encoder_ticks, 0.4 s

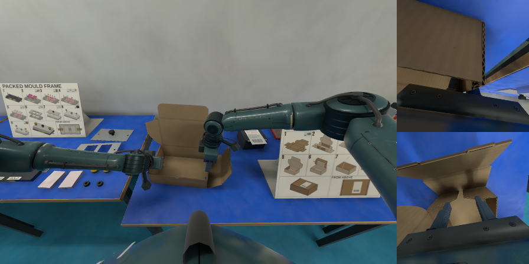R joints 93 19 -110 92 93 -67 -14, 459 -39 84, 2 6 -100, -100 8 -1, 57. L joints 85 47 -120 113 24 -54 93, 500 195 40, 64 -5 -77, 9 100 1, 14. Torso joints 387. Base. Head 0 40. Camera 113 0 544, 77 0 -64, 0 -100 0
3105,2268,792,3094,3101,1285,1892,57,3013,2587,679,3339,2324,1436,3110,14,387,0,0,2048,2051,2505

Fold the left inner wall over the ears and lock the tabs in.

3094,2265,786,3086,3099,1289,1888,58,3004,2584,681,3327,2316,1448,3111,11,386,0,0,2048,2050,2505
